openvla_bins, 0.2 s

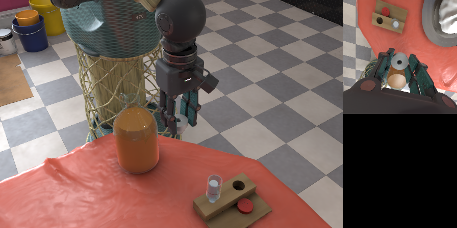R 16 9 678, 0 76 65, -85 34 -40, 38. Base. Camera 723, 0 -76 -65

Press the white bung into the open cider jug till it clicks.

103 104 140 128 128 128 65 128 128 128
